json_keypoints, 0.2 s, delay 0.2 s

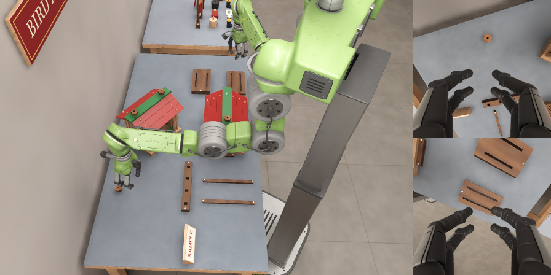R 475 -426 200, 0 0 -100, 84 -55 0, 32, tips 18 -24 146, 18 24 146, -18 24 147, -18 -24 146. L 476 421 166, 0 0 -100, 24 -97 0, 34, tips 18 25 146, 18 -25 147, -18 -25 147, -18 25 147. Base. Camera -110 844 1254, 32 -54 -78, -85 -52 1
{"right": {"points": [476.0, -425.2, 320.2, 453.7, -411.2, 200.2, 497.3, -439.9, 200.1], "thumb": [18.2, -24.1, 146.4], "index": [18.4, 24.0, 146.2], "middle": [-18.4, 23.7, 146.5], "ring": [-18.4, -23.9, 146.3]}, "left": {"points": [476.1, 420.9, 285.6, 482.8, 394.9, 165.6, 470.0, 447.2, 165.6], "thumb": [18.4, 25.0, 146.2], "index": [18.4, -24.9, 146.5], "middle": [-18.4, -24.6, 146.6], "ring": [-18.4, 24.9, 146.7]}, "base": [0.0, 0.0, 0.000]}

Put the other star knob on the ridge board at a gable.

{"right": {"points": [476.9, -425.3, 320.1, 454.4, -411.2, 200.1, 498.2, -440.0, 200.0], "thumb": [18.3, -24.1, 146.5], "index": [18.4, 23.9, 146.2], "middle": [-18.4, 23.8, 146.5], "ring": [-18.4, -23.5, 146.0]}, "left": {"points": [477.0, 421.0, 285.5, 483.7, 394.8, 165.5, 470.7, 447.7, 165.6], "index": [18.4, -24.6, 146.6], "middle": [-18.4, -24.9, 146.7], "ring": [-18.4, 25.3, 146.8]}, "base": [40.1, 0.7, -0.001]}
